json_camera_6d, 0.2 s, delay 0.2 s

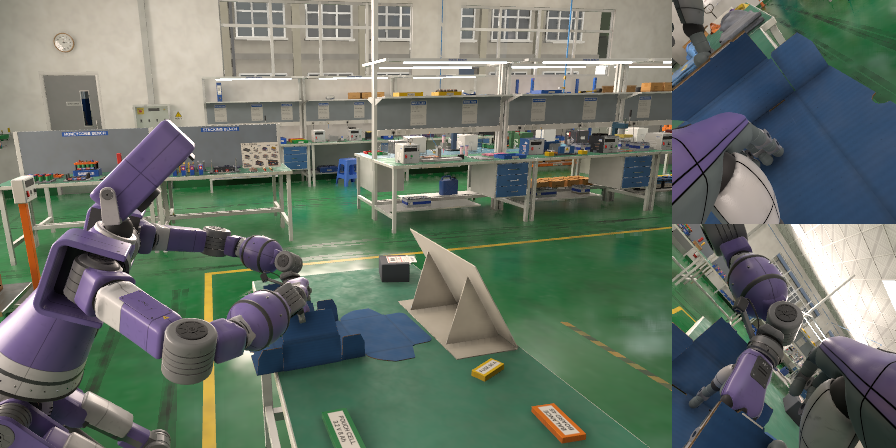R -93 230 1356, 25 63 74, -12 -73 67, 30, tips 16 16 107, 16 78 108, 6 43 74, -10 40 66. L -123 334 1465, 4 97 22, -29 -20 93, 96, tips 16 8 122, 21 -106 124, 4 -105 125, -12 -107 121. Base. Camera 691, -2 -97 -24
{"right": {"position": [-0.093, 0.230, 1.356], "rotation": [-0.959, 0.261, 0.109, -0.124, -0.735, 0.667], "gripper": 0.030, "thumb": [0.016, 0.016, 0.107], "index": [0.016, 0.078, 0.108], "middle": [0.006, 0.043, 0.074], "ring": [-0.010, 0.040, 0.066]}, "left": {"position": [-0.123, 0.334, 1.465], "rotation": [-0.956, 0.104, -0.275, -0.291, -0.204, 0.935], "gripper": 0.096, "thumb": [0.016, 0.008, 0.122], "index": [0.021, -0.106, 0.124], "middle": [0.004, -0.105, 0.125], "ring": [-0.012, -0.107, 0.121]}, "base": [0.000, 0.000, 0.000]}

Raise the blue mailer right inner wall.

{"right": {"position": [-0.107, 0.210, 1.296], "rotation": [-0.954, 0.296, 0.036, -0.173, -0.646, 0.744], "gripper": 0.018, "thumb": [0.016, 0.024, 0.107], "index": [0.016, 0.073, 0.108], "middle": [0.006, 0.043, 0.074], "ring": [-0.010, 0.040, 0.066]}, "left": {"position": [-0.124, 0.349, 1.470], "rotation": [-0.954, 0.091, -0.285, -0.299, -0.225, 0.927], "gripper": 0.096, "thumb": [0.019, 0.008, 0.122], "index": [0.021, -0.106, 0.125], "middle": [0.001, -0.112, 0.126], "ring": [-0.013, -0.106, 0.122]}, "base": [0.000, 0.000, 0.000]}
